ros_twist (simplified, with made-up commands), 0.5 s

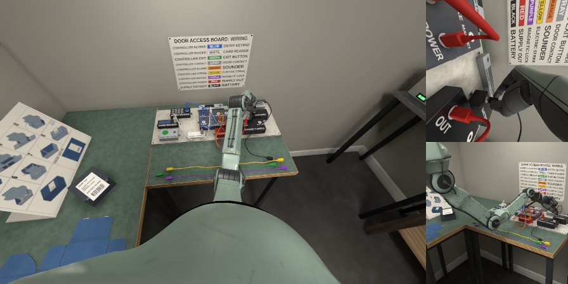R 855 -41 937, 34 -66 -67, 90 43 4, 0, tips 20 45 149, 21 71 150, 8 54 76, -14 51 68. Base. Head 14 53. Camera 101 18 1568, 59 14 -80, 23 -97 0

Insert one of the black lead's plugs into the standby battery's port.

twist: {linear: {x: -0.003, y: -0.007, z: -0.018}, angular: {x: 0.00, y: 0.00, z: 0.00}}
gripper: {position: 0.000}
thumb: {thumb_x: 0.000, thumb_y: 0.000, thumb_z: 0.000}
index: {index_x: 0.000, index_y: 0.000, index_z: 0.000}
middle: {middle_x: 0.000, middle_y: 0.000, middle_z: 0.000}
ring: {ring_x: 0.000, ring_y: 0.000, ring_z: 0.000}
cmd_vel: {linear: {x: 0.000, y: 0.000}, angular: {z: 0.002}}
head: {pan: 0.00, tilt: 0.00}
